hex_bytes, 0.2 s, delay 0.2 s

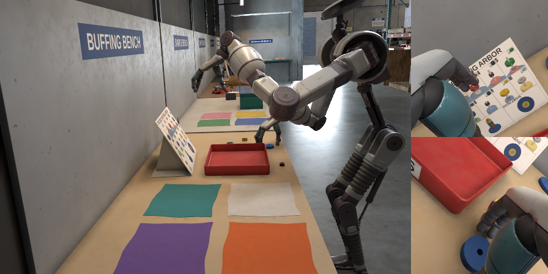R 333 560 2011, 0 100 0, -99 0 -17, 75, tips 21 10 153, 30 106 155, 5 106 155. L 11 210 1861, 0 100 0, 100 0 -9, 119, tips 22 14 152, 30 -130 154, 6 -130 154. Base. Camera 586, -1 24 97, 100 5 0

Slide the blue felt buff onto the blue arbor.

7FF8028158008008005E3800800800800800800800800800800800800800800800000800800800800800800800800800800800800
